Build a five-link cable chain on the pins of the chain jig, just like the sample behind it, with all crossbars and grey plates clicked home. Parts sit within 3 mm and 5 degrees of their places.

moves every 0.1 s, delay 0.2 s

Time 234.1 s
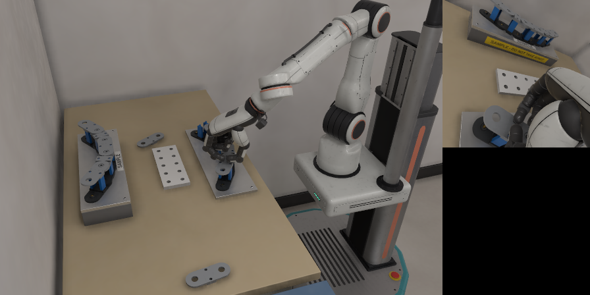C533 R501690516500600499404500527000t525552652i526580654m509561604r486557592l470555584e612599576

R501507501
R501510501
R501513501i499502502
R502514502t499500502i499502503
Ri499503503
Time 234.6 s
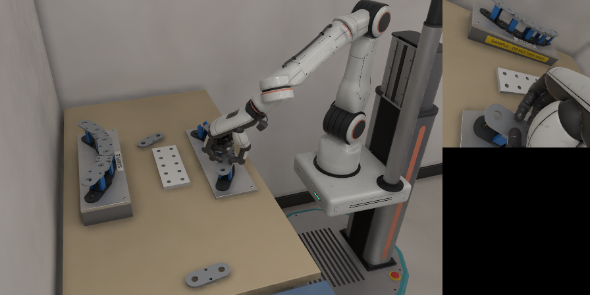C533 R501692516499600499404499526004t525548653i526584654m509562606r486557594l469555584e612598576

R501510502501500499500
R501504501i499503502
R500499501t500498501
R499494501
R499492501t500497500
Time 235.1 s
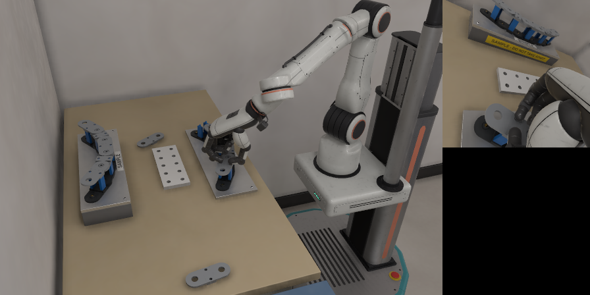C533 R501692516499600499404500526003t524549654i525585655m509562606r486557594l469555584e612599576

hold
hold
R500499500
hold
R500496501t500495500i499505500
R499489502t500489502i499511500
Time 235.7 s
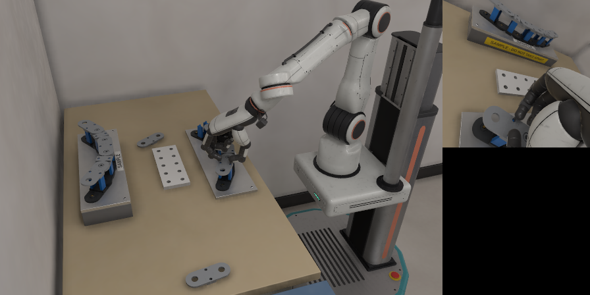C533 R501689516500600499404500526007t524546654i525587656m509562606r486557594l469555584e612599576

R492487508500501500500t499486503i498514502
R482491517500503500500t499489502
R472497525500506500500
R465504532500508500500
R461508535500508501500
